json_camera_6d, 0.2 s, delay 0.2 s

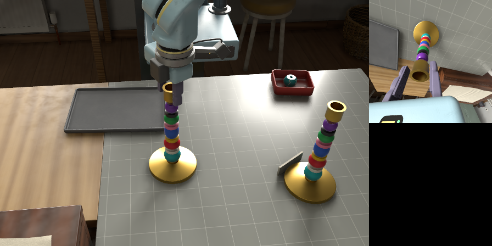R -17 -48 716, 0 74 67, 57 55 -61, 44. Camera 656, 0 -74 -67
{"arm": {"position": [-0.017, -0.048, 0.716], "rotation": [0.825, -0.379, 0.420, 0.566, 0.554, -0.611], "gripper": 0.044}}

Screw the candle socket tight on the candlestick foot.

{"arm": {"position": [-0.008, -0.058, 0.727], "rotation": [0.059, -0.666, 0.743, 0.998, 0.039, -0.044], "gripper": 0.044}}
